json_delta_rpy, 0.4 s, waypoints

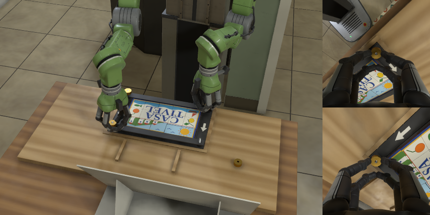R 526 -80 54, 0 0 -100, -81 58 0, 18, tips 18 -17 147, 18 17 146, -18 5 142, -18 -6 142. L 331 169 54, 0 0 -100, 59 81 0, 18, tips 18 17 146, 18 -18 146, -18 -5 142, -18 5 142. Base. Camera 1394 403 1004, -70 -26 -66, -35 94 1

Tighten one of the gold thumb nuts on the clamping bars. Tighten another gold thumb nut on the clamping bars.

{"right": {"position": {"x": 7.9, "y": -12.7, "z": 0.4}, "rotation": {"roll": -0.1, "pitch": 0.1, "yaw": -48.0}, "grip": 0.03, "thumb": {"thumb_x": 0.6, "thumb_y": 12.1, "thumb_z": -4.9}, "index": {"index_x": 0.0, "index_y": -17.7, "index_z": -6.8}, "middle": {"middle_x": 0.0, "middle_y": -3.8, "middle_z": -1.6}, "ring": {"ring_x": 0.0, "ring_y": 3.9, "ring_z": -1.7}}, "left": {"position": {"x": -14.7, "y": -7.8, "z": 0.4}, "rotation": {"roll": -0.1, "pitch": 0.1, "yaw": -54.2}, "grip": 0.03, "thumb": {"thumb_x": 0.0, "thumb_y": -15.9, "thumb_z": -7.0}, "index": {"index_x": 0.0, "index_y": 23.0, "index_z": -10.0}, "middle": {"middle_x": 0.0, "middle_y": 9.8, "middle_z": -4.8}, "ring": {"ring_x": 0.0, "ring_y": -9.9, "ring_z": -4.7}}, "base": {"forward": 0.0, "left": 0.2, "turn_left": 0.0}}
